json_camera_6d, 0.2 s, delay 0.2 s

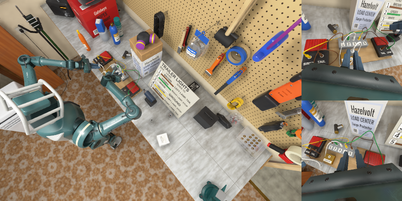R -254 -213 1185, 25 -39 89, 94 34 -11, 22. L -445 -288 1243, 76 -8 64, 35 89 -30, 10. Base. Camera 1274, 0 -32 -95
{"right": {"position": [-0.254, -0.213, 1.185], "rotation": [0.253, -0.858, -0.448, 0.935, 0.336, -0.114], "gripper": 0.022}, "left": {"position": [-0.445, -0.288, 1.243], "rotation": [0.546, -0.454, -0.704, 0.350, 0.887, -0.300], "gripper": 0.010}, "base": [0.000, 0.000, 0.000]}

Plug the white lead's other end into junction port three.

{"right": {"position": [-0.213, -0.163, 1.119], "rotation": [0.146, -0.812, -0.565, 0.977, 0.209, -0.047], "gripper": 0.022}, "left": {"position": [-0.428, -0.245, 1.299], "rotation": [0.531, -0.375, -0.760, 0.210, 0.927, -0.311], "gripper": 0.000}, "base": [0.000, 0.000, 0.000]}
